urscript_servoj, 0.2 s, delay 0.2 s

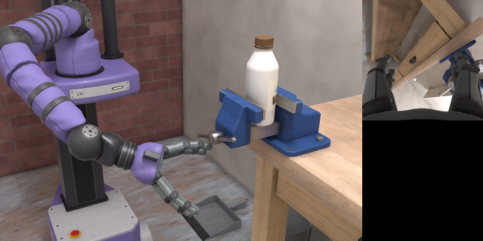R joints 41 86 58 72 16 36 -158, 736 89 839, 38 84 -38, -59 54 60, 126, tips 18 -74 147, 18 74 147, -18 74 147, -18 -74 147. Torso joints 533. Camera 1416 -278 1331, -82 40 -41, 44 90 -1
servoj([0.7133, 1.5037, 1.0081, 1.2530, 0.2768, 0.6352, -2.7621])
rq_move(0)
set_thumb([0.018, -0.074, 0.147])
set_index([0.018, 0.074, 0.147])
set_middle([-0.018, 0.074, 0.147])
set_ring([-0.018, -0.074, 0.147])
set_torso([0.533])

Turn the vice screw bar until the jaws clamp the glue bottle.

servoj([0.7262, 1.4990, 1.0330, 1.2910, 0.2823, 0.6488, -2.7659])
